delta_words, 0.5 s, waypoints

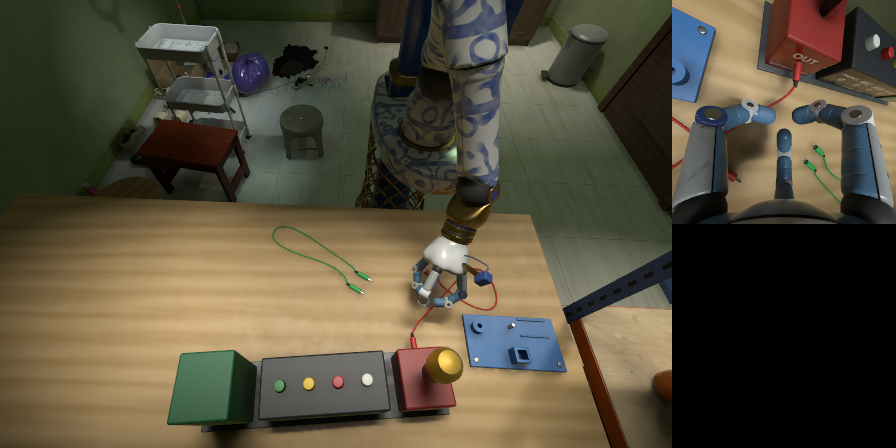R 184 633 218, -28 76 -59, -95 -16 26, 22, tips 0 -19 133, 16 9 132, -17 10 133. Base. Camera 1516, -1 84 55, 100 1 0

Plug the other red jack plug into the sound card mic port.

R right 33 down 3 away 36 tipaway 1 cw 34 tipright 4 open 1i500500500m500500500 B500500500
